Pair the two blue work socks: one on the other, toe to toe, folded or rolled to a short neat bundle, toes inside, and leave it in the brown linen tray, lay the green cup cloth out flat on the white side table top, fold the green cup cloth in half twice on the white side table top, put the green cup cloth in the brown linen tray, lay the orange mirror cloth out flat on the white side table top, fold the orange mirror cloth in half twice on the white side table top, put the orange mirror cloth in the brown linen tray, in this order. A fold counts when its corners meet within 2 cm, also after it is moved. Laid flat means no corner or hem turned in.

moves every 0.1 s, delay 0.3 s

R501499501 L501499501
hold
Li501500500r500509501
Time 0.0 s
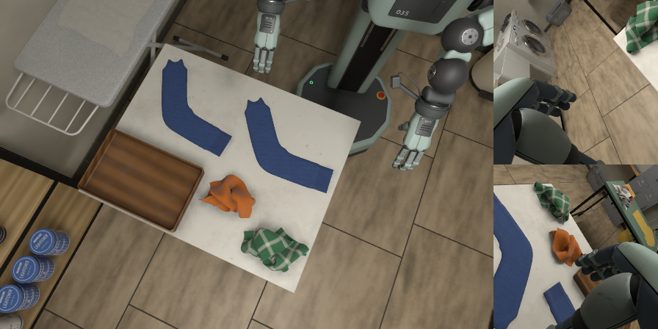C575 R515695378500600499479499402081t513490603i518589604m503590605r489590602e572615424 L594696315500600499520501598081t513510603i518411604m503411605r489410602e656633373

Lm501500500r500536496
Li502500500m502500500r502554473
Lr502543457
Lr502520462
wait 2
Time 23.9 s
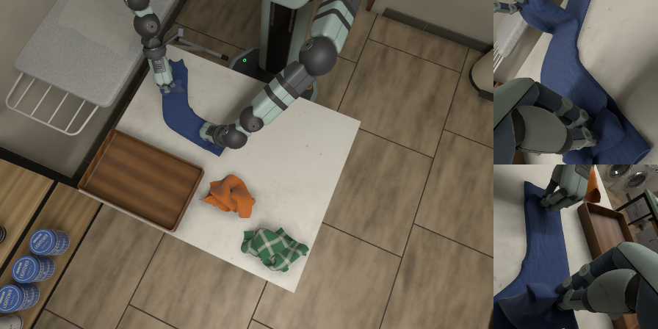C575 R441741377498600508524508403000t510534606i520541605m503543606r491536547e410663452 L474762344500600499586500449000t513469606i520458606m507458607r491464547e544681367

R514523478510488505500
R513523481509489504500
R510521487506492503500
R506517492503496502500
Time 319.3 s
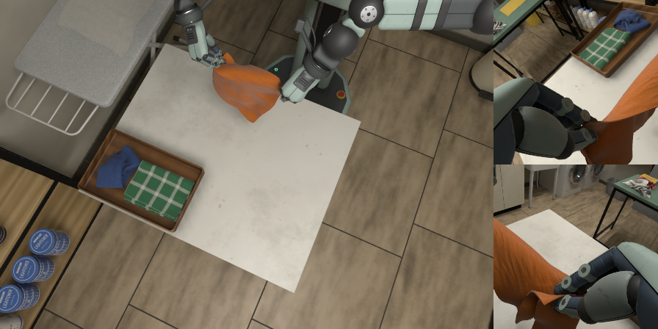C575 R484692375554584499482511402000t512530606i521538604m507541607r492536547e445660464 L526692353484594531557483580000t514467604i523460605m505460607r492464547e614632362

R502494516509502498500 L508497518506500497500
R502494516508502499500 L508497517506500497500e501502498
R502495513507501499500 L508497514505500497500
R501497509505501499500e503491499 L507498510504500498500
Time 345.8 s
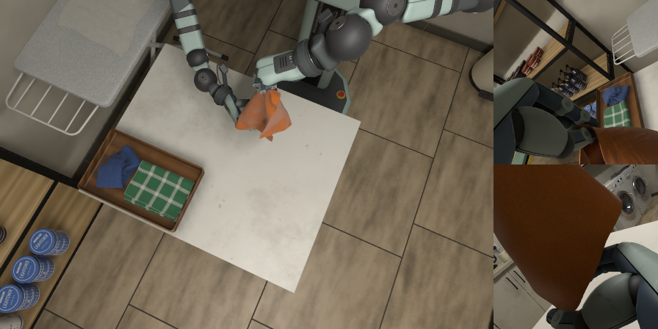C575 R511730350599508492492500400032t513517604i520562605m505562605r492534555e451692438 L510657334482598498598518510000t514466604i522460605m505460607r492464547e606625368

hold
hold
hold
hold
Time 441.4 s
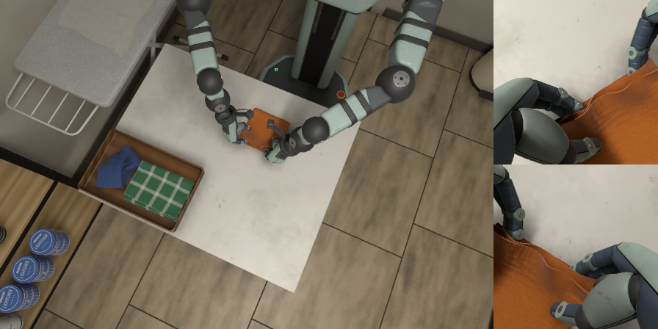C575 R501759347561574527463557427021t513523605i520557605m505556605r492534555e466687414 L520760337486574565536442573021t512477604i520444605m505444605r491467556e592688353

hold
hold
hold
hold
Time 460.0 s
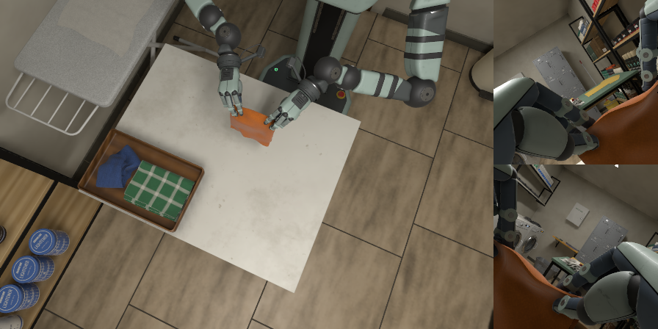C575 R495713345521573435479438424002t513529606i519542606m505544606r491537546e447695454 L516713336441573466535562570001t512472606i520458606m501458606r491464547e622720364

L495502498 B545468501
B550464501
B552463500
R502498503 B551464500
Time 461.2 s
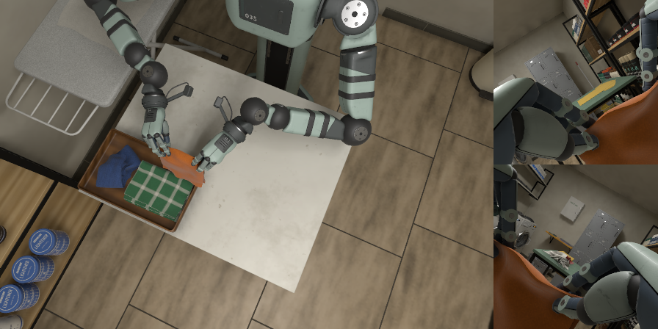C575 R446713316522573435479439424002t513529606i519542606m505544606r491537546e398694425 L467714307441573466535562571001t512472606i520458606m501458606r491464547e574720335

hold
hold
hold
hold
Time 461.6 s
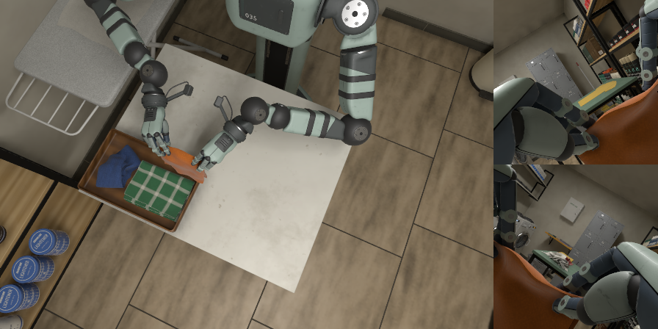C575 R448712316521573435479438424002t513529606i519542606m505544606r491537546e398694425 L469713308441573465535562570001t512472606i520458606m501458606r491464547e574720336

hold
hold
hold
hold
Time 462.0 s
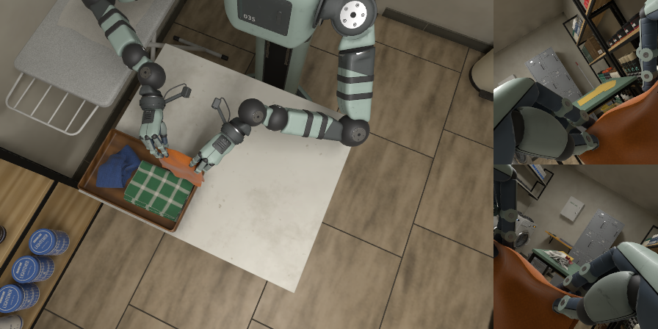C575 R446713316521573435479438424002t513529606i519542606m505544606r491537546e398694425 L468713307441573465535562570001t512472606i520458606m501458606r491464547e574720335

hold
hold
R498500498 L497501499
R493502495 L493502495
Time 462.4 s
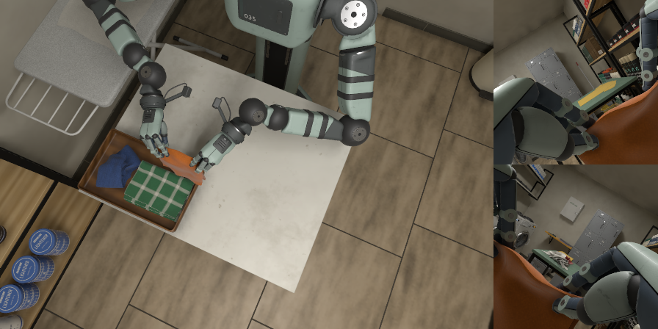C575 R446713316521573435479438424002t513529606i519542606m505544606r491537546e398694425 L468713307441573465535562570001t512472606i520458606m501458606r491464547e574720335

R488504491 L488503491
R486505489 L486504489
R485504489 L485505489
R485504489 L485505489e484502501
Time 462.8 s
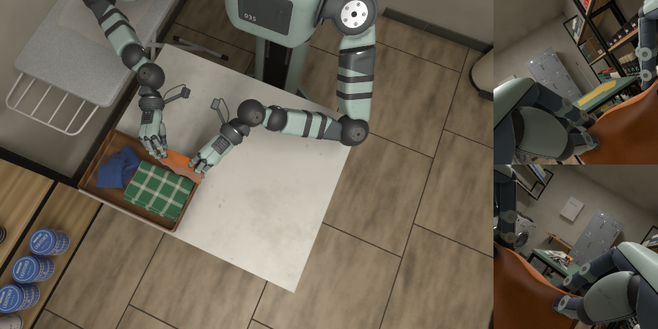C575 R444713314521573435479438424002t513529606i519542606m505544606r491537546e398694425 L466714305441573465535562570001t512472606i520458606m501458606r491464547e572720335

R482505486 L482505486e481502501
R478508483 L478507483e478499500
R475510481 L476509481e476497500
R476512481 L476512481e475497501
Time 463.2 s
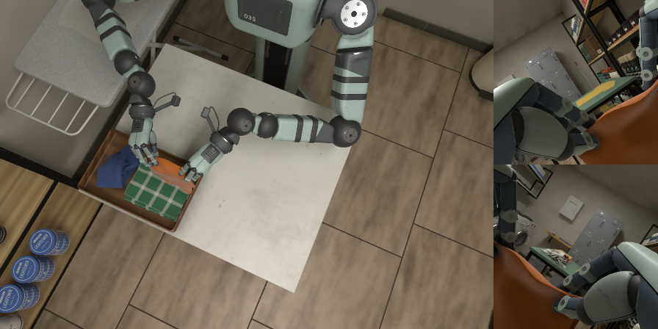C575 R438716309521573435479438424002t513529606i519542606m505544606r491537546e399694423 L459716300441573465535562571001t512472606i520458606m501458606r491464547e565720335

R479513484 L479513483e477497501
R481513486 L482512485e479497501
R483513487 L483512487e480497502
R485512488 L485512488e481497503
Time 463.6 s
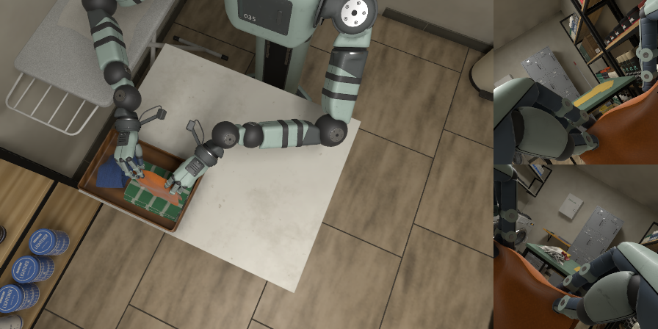C575 R427720301521573435479438424002t513529606i519542606m505544606r491537546e400696419 L448721292441573466535562571001t512472606i520458606m501458606r491464547e555719335

R488511490 L488510490
R491509492500500501500 L491508492
R494507495 L495507495
R497507497 L497507497
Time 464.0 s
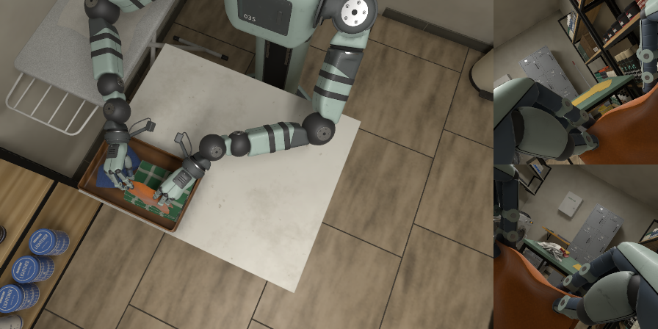C575 R419726295521573435479438424002t513529606i519542606m505544606r491537546e402698415 L441727286441573466535562571001t512472606i520458606m501458606r491464547e548718336

R499508499 L499508499
R500507500 L500507500
R501503500
hold
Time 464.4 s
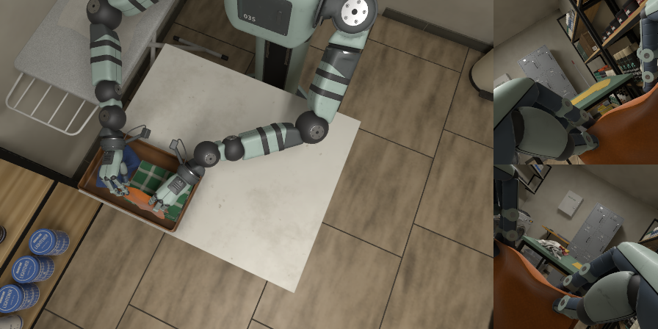C575 R417730293521573435479438424002t513529606i519542606m505544606r491537546e403699413 L438730284441573465535562571001t512472606i520458606m501458606r491464547e545717337

R501499501 L501499501
hold
hold
hold
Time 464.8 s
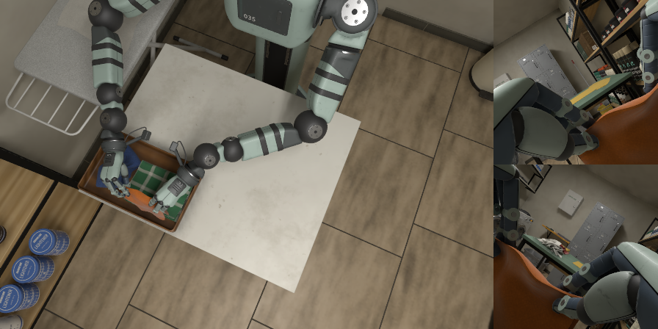C575 R416732293521573435479438424002t513529606i519542606m505544606r491537546e403699413 L437732284441573465535562571001t512472606i520458606m501458606r491464547e545718337

L502498500
R501498500
hold
hold
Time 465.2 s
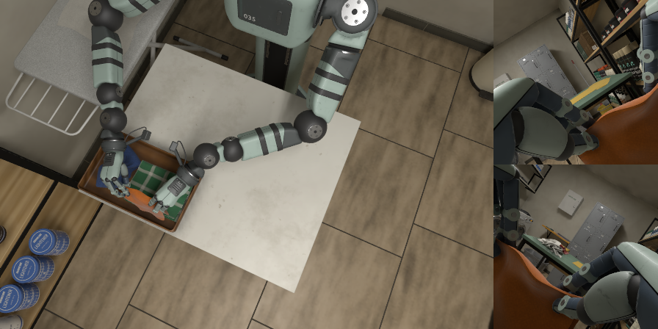C575 R416732293521573435479438424002t513529606i519542606m505544606r491537546e403699413 L437732284441573465535562571001t512472606i520458606m501458606r491464547e545718337

hold
R501504501503500499500 L501504500502500499500
R502508502505500499500 L502509501505500498500
R504509507507500499500 L504509506506500497500
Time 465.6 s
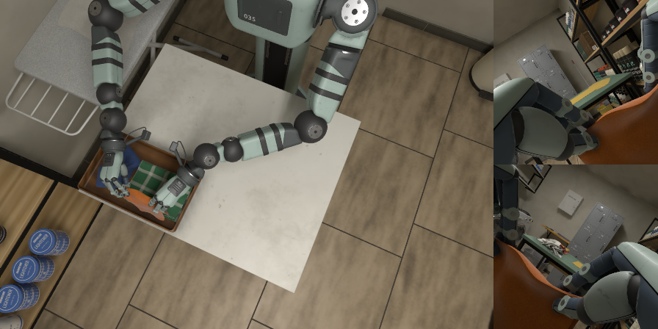C575 R416731293521573435479438424002t513529606i519542606m505544606r491537546e403699413 L437732283441573465535562571001t512472606i520458606m501458606r491464547e545718337

R507508512507500498500 L507508512507500497500e504506503
R508507516506500498500 L509506516506500497500e505508504
R509508517505500499500 L509508517505500498500e506508505
R509509517e499505510 L509509516e507508504
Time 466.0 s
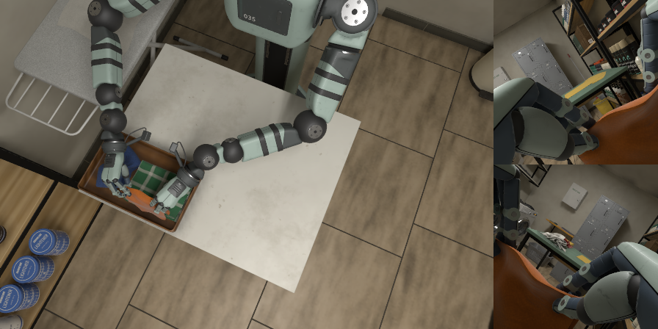C575 R417735294522577441478444420002t513529606i519542606m505544606r491537546e402698413 L438735285443577470537556574001t512472606i520458606m501458606r491464547e545719337

R509512517 L509512516500500500500e509509504
R508514517498500500500 L509514518498500501500e509509505
R508515518496500501500 L509516518496500502500e509509506
R509516518494500502500 L509516518494500503500e508510507
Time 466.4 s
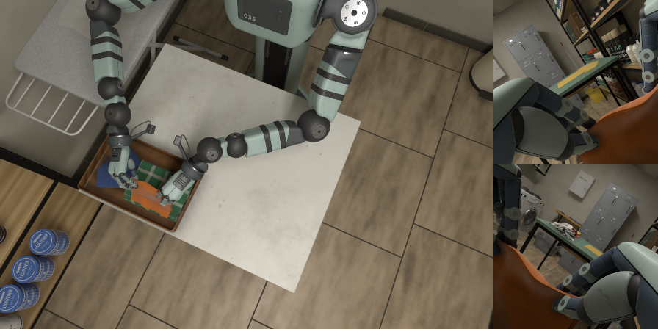C575 R420739301523580445477449417002t513529606i519542606m505544606r491537546e401700418 L441739292445580475538551577001t512472606i520458606m501458606r491464547e549723339

R509516517492500502500 L509517517493500503500e506510508
R508518517492500502500 L509517517492500504500e505510509
R508517516492500502500 L508517515492500504500e503510510
R507515514492500503500 L507516513493500504500e501510511
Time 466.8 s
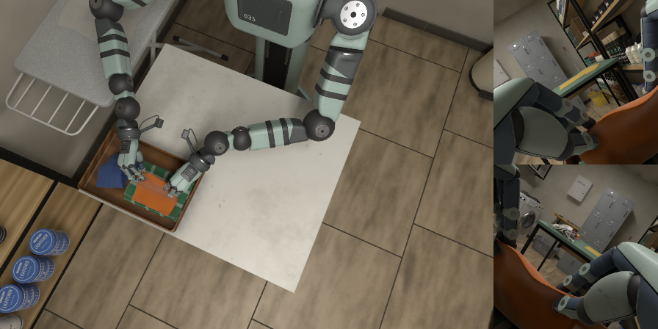C575 R423746308522577440478444420002t513529606i519542606m505544606r491537546e402704424 L444746299443576470537557574001t512472606i520458606m501458606r491464547e553727342

R507515513493500503500 L507515513494500503500
R506512510494500502500 L506512511495500502500
R505510508496500501500 L505510508496500502500
R503506505 L503506504
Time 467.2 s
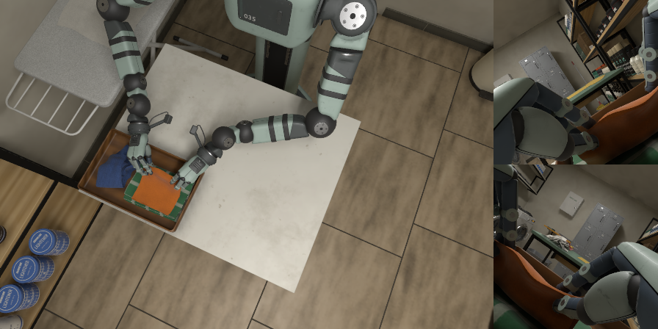C575 R426753314520570431480434427002t513529606i519542606m505544606r491537546e404710428 L447753304439570462533566567001t512472606i520458606m501458606r491464547e555731346

R502502502499500500500
L501499501
L501499501
R501498500
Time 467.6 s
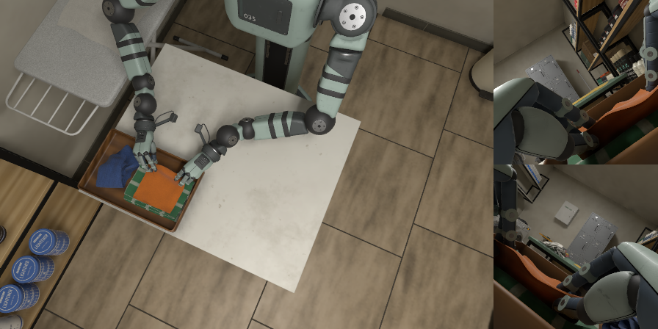C575 R427756317519567428481431430002t513529606i519542606m504544606r491537546e406712429 L448757307438567459532570564001t512472606i520458606m501458606r491464547e554732348

R500497499t501516494i499495498m500495496r500499502 L500497499t502484494i498505497m503504496r500501502
R500495497t500502498i501506500m501506499r500499504 L500495498t501497498i500493501m503494499r500501504
R500495497t500493499i500513500m501513499r500498507 L500495498t501506499i500490500m503485500r500502507
R501496497t500491499i500514499m501513499r500499506 L500496498t500509499i500486500m502485499r500502506
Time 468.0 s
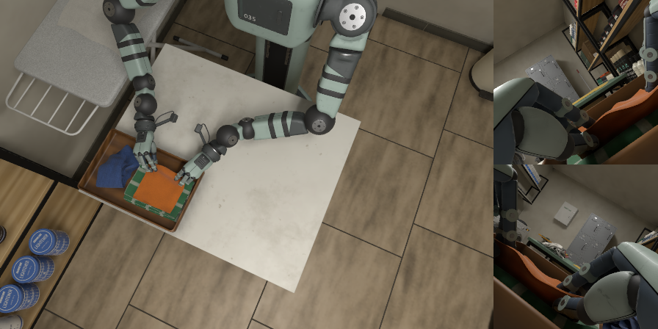C575 R427756316519567428481430431002t513529606i519542606m505544606r491536546e406712428 L448757307438567459532569564001t512472606i520458606m501458606r491464547e554732348

R501497498t500491500i500511499m500509500r500499504 L500497498t500509500i499489499m501489500r500501504
R501497499t500496500i500505500m500503500r500499503 L500497498t500504500i499494500m501496500r500500502
Ri500501500
R501498500 Lm500501500
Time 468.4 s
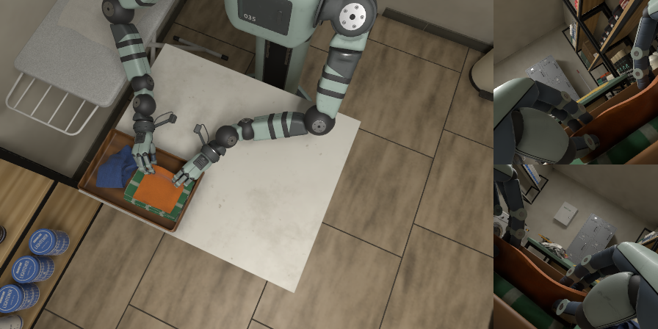C575 R427755315519567428481430431020t513523604i520555605m506556605r491534553e405712428 L448755306438567459532569564019t513477604i520446606m505444605r492466554e554731347

hold
hold
R504496506t500498500i500502500m500502500 L504495506t500501500i500499500m500499500
R506492511t500494500i500506500m500506500 L506492511t500505500i500495500m500495500
R507490514t500491500i500509500m500509500 L507490514t500508500i500492500m500492500
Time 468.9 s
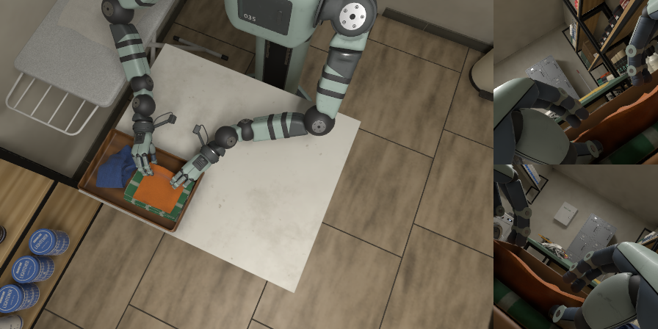C575 R427754315519567428481430431024t513521604i520558605m505558605r491533556e405712428 L447755305438567459532569564024t513479604i519442606m505442605r492466555e554731347

R507488514t500489500i500510500m500510500 L508489514t500511500i500490500m500490500
R507485513t500489500i500511500m500511500 L507485513t500511500i500489499m500489500e506502501
R506480512t500489500i500511500m500511500 L507480512t500512500i500489500m500489500e505501500
R507473513t500489500i500511500m500511500 L509473512t500512500i500489500m500489500e505498497
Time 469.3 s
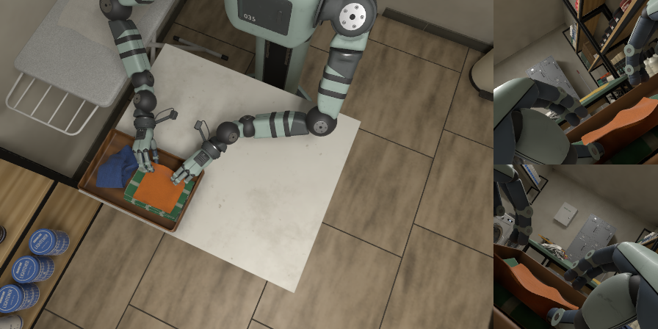C575 R428751319519567428481430431038t513514604i520565605m506565605r491533556e403709432 L449752310438567459532569564036t513485605i519436606m505436605r492466555e557731347

R508467515501500500500t500488500i500509500m500511500 L512468513500499500500t500512500i500489500m500489500e507496495
R508469519502501501500t500488499i500508500m500511500 L521470513501499499500t500511499i500489499m500489500e512497495
R507473523503501501500t500491499i500506500m500509500 L531474512502499498500t500509498m500490499
R507478525504501501500i500505499 L539478510502498497500t500506499i500494499m500493500
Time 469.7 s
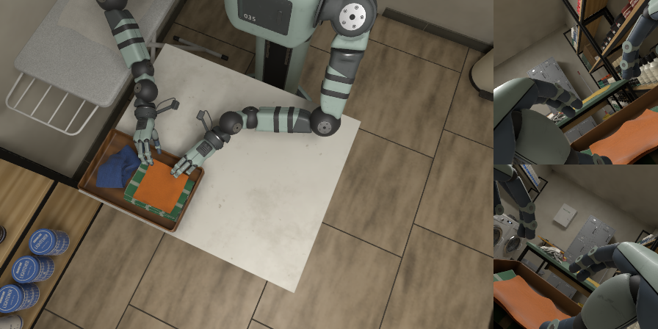C575 R431742324519567428481431431065t512501605i520579605m506579605r491533556e400703437 L452743315438567459532569564064t513499605i520422606m506422605r492466555e559731346

R507480526504502501500i500504499 L542481510503498496500
R507483525505502501500 L542484510503498496500e522500501
R506484523505502501500 L539485509502498496500e519502505
R505487519503501501500 L532488507502498497500
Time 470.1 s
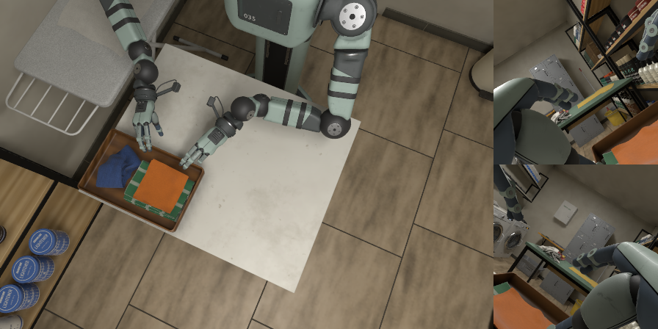C575 R433732334516571431480434428081t512490603i520586605m506589605r491533556e398694446 L466732320441570460533567567081t512510603i520411604m506411605r492466555e569730344

R504491514502501501500 L523491505502498498500
R502496507 L512496502
L504498501500500499500
hold
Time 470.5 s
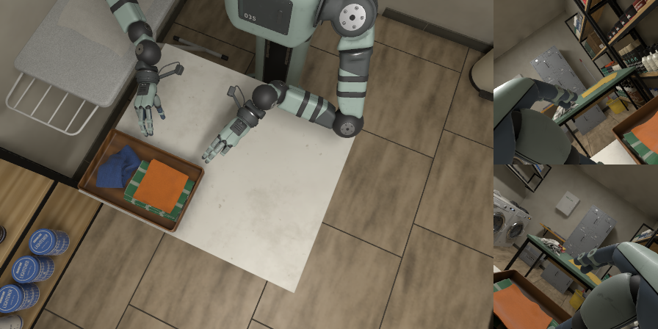C575 R435726343514574435479438425081t512490603i520589604m506589605r491533556e398688452 L480727323445574461535562570081t512511603i520412605m506410605r492466555e575730346

hold
hold
hold
hold
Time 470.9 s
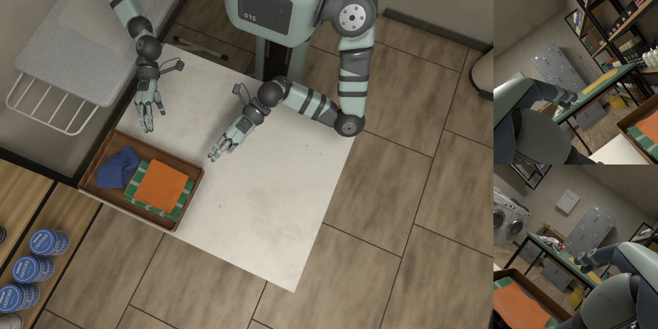C575 R435726344513575435479438424081t512490603i520589604m506589605r491533556e398687452 L482726323447575461535562570081t513511603i520412605m506410605r492466555e575730346

hold
hold
hold
hold
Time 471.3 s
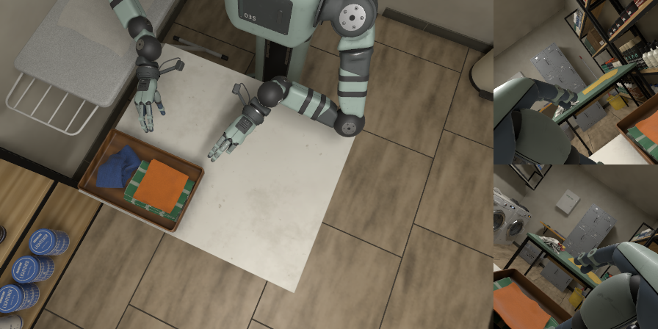C575 R435726344513575435479438424081t512490603i520589604m506589605r491533556e398687452 L482726323447575461535562570081t513511603i520412605m506410605r492466555e575730346

hold
hold
hold
